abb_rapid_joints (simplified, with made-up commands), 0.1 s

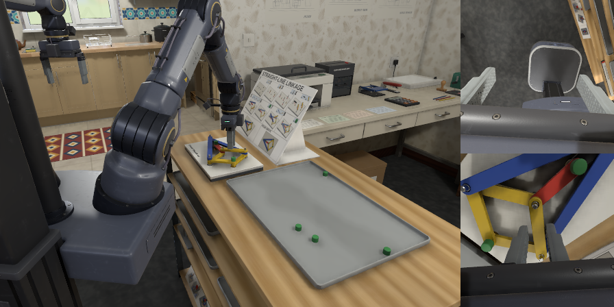R joints 0 44 -22 89 -7 45 -97, 510 -327 73, -1 0 -100, 100 -7 -1, 23. L joints -16 9 0 98 -20 79 21, 402 192 326, 0 0 -100, 0 -100 0, 110. Torso joints 558. Base. Camera -544 -484 536, 89 14 -42, 14 -99 -2
T_ROB_R: MoveAbsJ [0.0,43.6,-21.5,88.5,-6.8,44.9,-96.7], v10, fine, tool0;
T_ROB_R: g_MoveTo 23.4;
T_ROB_L: MoveAbsJ [-16.4,9.4,-0.3,97.5,-19.5,79.4,20.8], v10, fine, tool0;
T_ROB_L: g_MoveTo 110.0;
Set_torso [558.1];
Set_base [0.0,0.0,0.0];

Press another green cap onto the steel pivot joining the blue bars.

T_ROB_R: MoveAbsJ [-0.4,38.2,-23.6,93.4,-6.9,45.0,-94.0], v300, fine, tool0;
T_ROB_R: g_MoveTo 28.2;
T_ROB_L: MoveAbsJ [-16.5,9.4,-0.3,97.6,-19.5,79.4,20.8], v10, fine, tool0;
